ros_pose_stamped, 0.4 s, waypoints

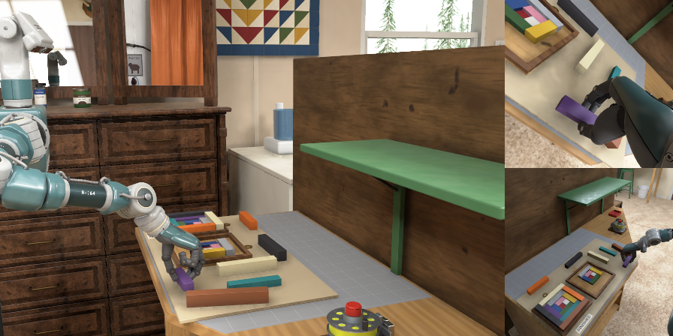R 403 -351 49, 0 1 -100, 99 11 0, 20, tips 15 29 124, 23 65 125, 6 64 125, -10 40 61, -21 40 55. Base. Camera 198 -1480 517, 31 93 -19, 95 -32 -1
pose: {position: {x: 0.4028, y: -0.3506, z: 0.0492}, orientation: {x: -0.669, y: -0.743, z: -0.002, w: 0.002}}
gripper: {position: 0.0204}
thumb: {thumb_x: 0.0151, thumb_y: 0.0291, thumb_z: 0.1240}
index: {index_x: 0.0234, index_y: 0.0646, index_z: 0.1252}
middle: {middle_x: 0.0061, middle_y: 0.0644, middle_z: 0.1251}
ring: {ring_x: -0.0097, ring_y: 0.0401, ring_z: 0.0612}
little: {little_x: -0.0210, little_y: 0.0402, little_z: 0.0552}
base: {forward: 0.0000, left: 0.0000, turn_left: 0.000}

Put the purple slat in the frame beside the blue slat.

pose: {position: {x: 0.4253, y: -0.2993, z: 0.0748}, orientation: {x: -0.565, y: -0.825, z: 0.013, w: -0.008}}
gripper: {position: 0.0057}
thumb: {thumb_x: 0.0161, thumb_y: 0.0411, thumb_z: 0.1210}
index: {index_x: 0.0224, index_y: 0.0586, index_z: 0.1232}
middle: {middle_x: 0.0061, middle_y: 0.0582, middle_z: 0.1229}
ring: {ring_x: -0.0096, ring_y: 0.0410, ring_z: 0.0576}
little: {little_x: -0.0212, little_y: 0.0410, little_z: 0.0526}
